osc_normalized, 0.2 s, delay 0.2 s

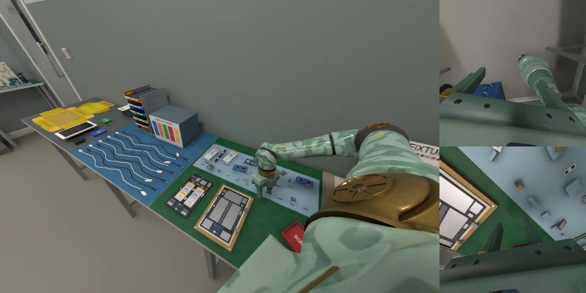R 273 -446 958, -18 3 -98, -17 -99 0, 43. L 299 398 1161, 0 0 -100, 0 -100 0, 110. Base. Camera 95 -53 1529, 62 -48 -62, -62 -79 0

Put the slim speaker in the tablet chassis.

[-0.139, -0.206, -0.003, 0.073, 0.104, -0.414, 0.22, 0.000, 0.000, 0.000, 0.000, 0.000, 0.000, -1.00, 0.000, 0.000, 0.000]
